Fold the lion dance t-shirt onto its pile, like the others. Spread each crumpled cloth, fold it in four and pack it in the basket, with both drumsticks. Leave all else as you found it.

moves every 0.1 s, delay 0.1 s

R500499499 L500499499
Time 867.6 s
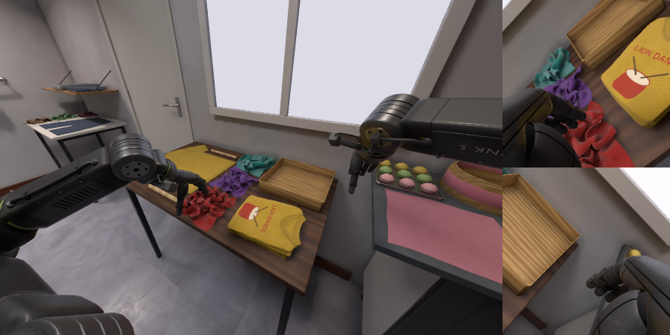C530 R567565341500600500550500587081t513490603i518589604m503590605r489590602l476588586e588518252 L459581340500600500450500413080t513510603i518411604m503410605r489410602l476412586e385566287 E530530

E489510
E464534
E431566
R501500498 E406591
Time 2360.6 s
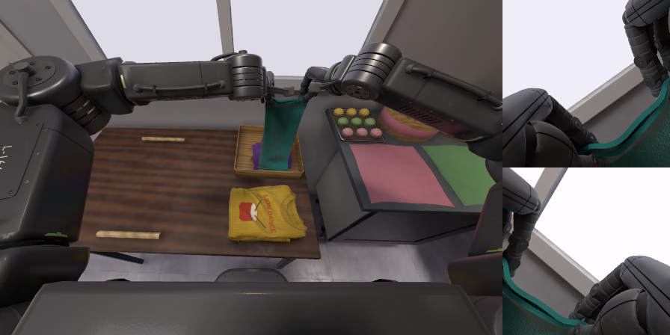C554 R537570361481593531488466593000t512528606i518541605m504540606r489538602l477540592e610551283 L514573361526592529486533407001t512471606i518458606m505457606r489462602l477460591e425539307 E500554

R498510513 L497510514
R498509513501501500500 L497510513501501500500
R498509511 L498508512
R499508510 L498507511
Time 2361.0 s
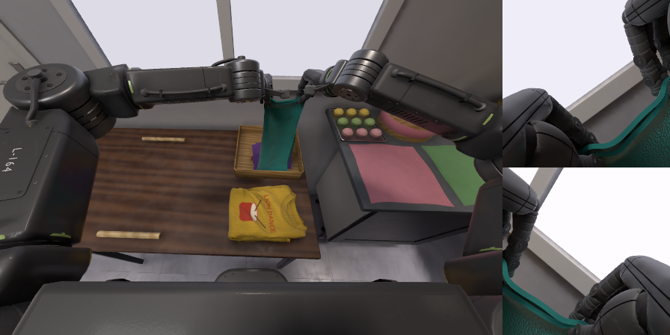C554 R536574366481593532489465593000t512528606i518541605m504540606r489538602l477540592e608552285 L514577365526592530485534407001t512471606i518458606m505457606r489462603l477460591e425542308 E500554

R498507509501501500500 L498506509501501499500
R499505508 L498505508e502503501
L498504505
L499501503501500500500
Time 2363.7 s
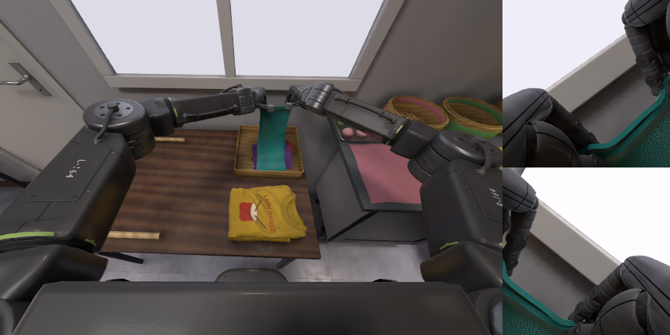C554 R535598394483590541492458590000t512529605i518540605m503539606r489538602l477540592e593566296 L512601394527589537482542411001t513471606i518457606m505457606r489462602l477460591e437558310 E500554

R498523521503502499500 L498523522503501499500
R498522519 L498521520503501499500
R499518517503501500500 L498519517
R499516514503501500500 L498516514503501500500
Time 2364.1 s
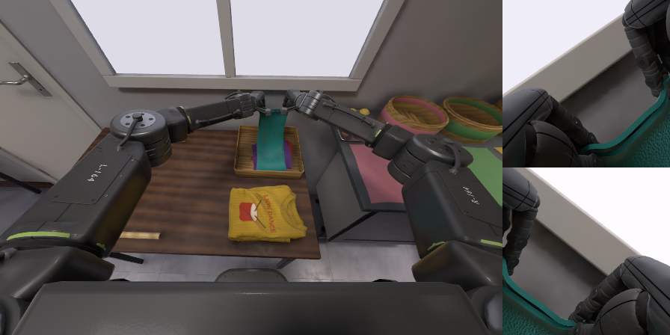C554 R535605400484589543493456589000t512529605i518540605m503539606r489538602l477540592e587570299 L512608401528588538481544412001t513471606i518457606m505457606r489462602l477460591e445564310 E500554

R499510509 L499510509
R499505504t504530486i498485492 L499505504
Rt503522492i498489495m501494497
Rt502518494i499491496m501495497
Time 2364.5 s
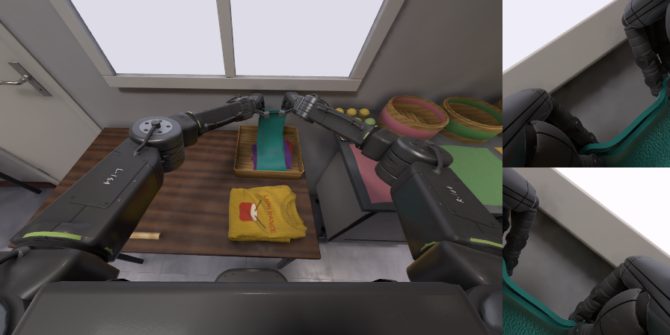C554 R534610405484588545494453588000t512529605i518540605m503539606r489538602l477540592e583573300 L512613406529587540480546414001t513471606i518457606m505457606r489462602l477460591e451567309 E500554

hold
hold
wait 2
L499499496
hold
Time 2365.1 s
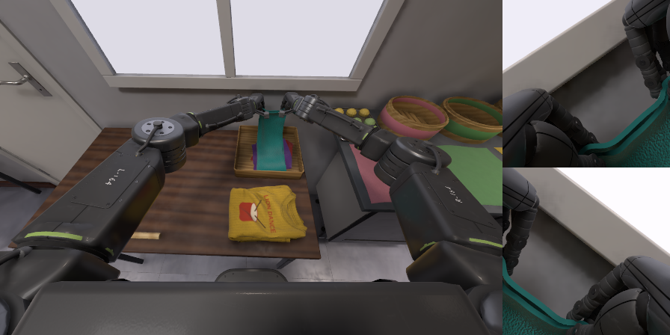C554 R535611405484588546494453588000t513528606i520540605m504540606r489538602l477540592e582573300 L512613406528587540480547414001t513471606i518457606m505457606r489462602l477460591e451567309 E500554

hold
hold
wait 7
R499497499 L498497498
R499494499 L498495498
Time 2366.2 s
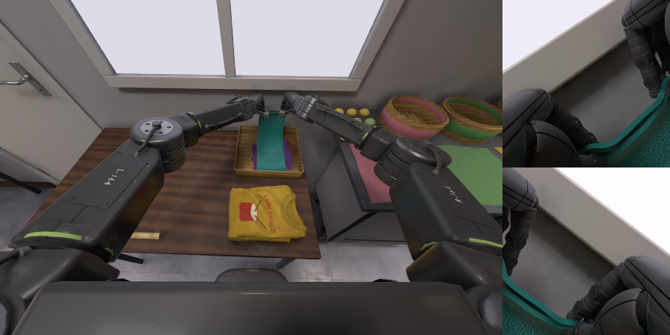C554 R535611405484588546494453588000t513528606i520540605m504540606r489538602l477540592e582573300 L512613406528587540480547414001t513471606i518457606m505457606r489462602l477460591e451567309 E500554

R499492499 L498492498
R499490499 L498490498
R499488499 L498488498
R499487499 L498487499
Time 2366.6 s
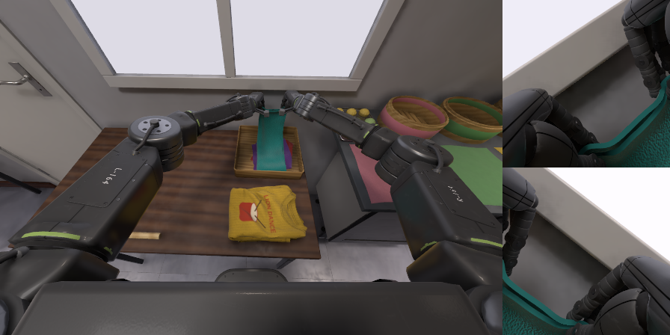C554 R535609405484588546494453588000t513528606i520540605m504540606r489538602l477540592e583572301 L512611406529587540480547414001t513471606i518457606m505457606r489462602l477460591e450566309 E500554

R499487499 L498487499
R499487500 L498487499
R499489499 L498489498
R499490499 L499490498e502490501
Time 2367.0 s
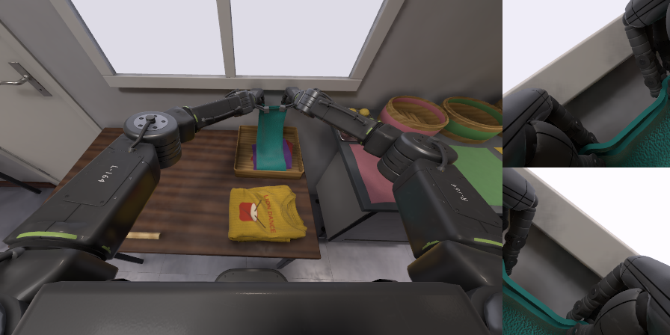C554 R534605405484588546494453588000t513528606i520540605m504540606r489538602l477540592e583570301 L511608406528587540480547414001t513471606i518457606m505457606r489462602l477460591e449564310 E500554

R499493499 L499493498e502493500
hold
hold
hold
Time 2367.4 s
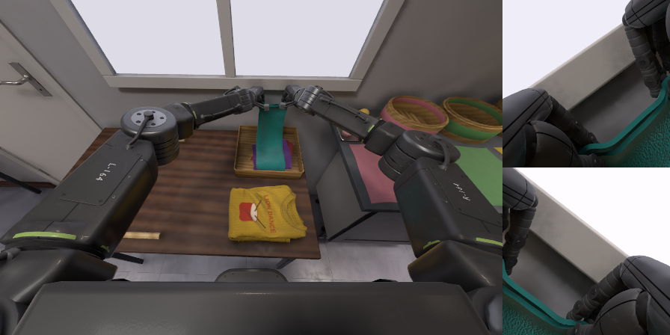C554 R534603406484588546494453588000t513528606i520540605m504540606r489538602l477540592e583569301 L511606407529587540480547414001t513471606i518457606m505457606r489462602l477460591e449562310 E500554

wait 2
R499497498 L499497497
R499495499 L499495498
R499492499499500500500 L499492498
R499490499e498490503 L499490498
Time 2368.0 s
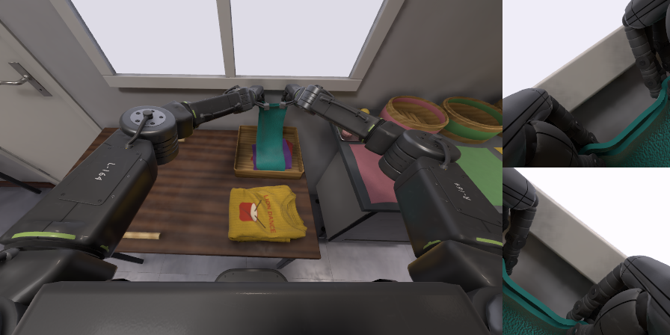C554 R534603406484588546494453588000t513528606i520540605m504540606r489538602l477540592e583569301 L511605407528587540480547414001t513471606i518457606m505457606r489462602l477460591e449561310 E500554

R499489499 L499489498
R499488499 L499488498
R499487499 L499488498
R499488499 L499488498
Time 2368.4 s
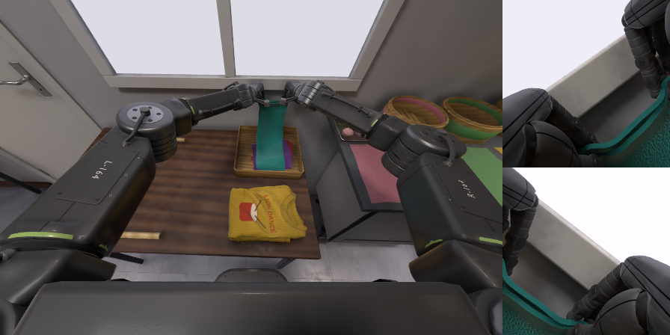C554 R534599406484588545494454589000t513528606i520540605m504540606r489538602l477540592e583566302 L511602407528587540480547414001t513471606i518457606m505457606r489462602l477460591e448560310 E500554

R500489499 L499489498
R500491499 L499491498
R500493499
hold
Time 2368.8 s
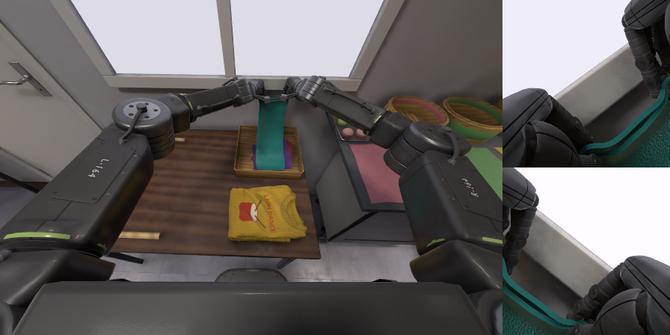C554 R534597406484588545494454589000t513528606i520540605m504540606r489538602l477540592e584565302 L511599407528587540480547414001t513471606i518457606m505457606r489462602l477460591e448558311 E500554

L499498498
R499499498
L499499498500500499500
hold
hold
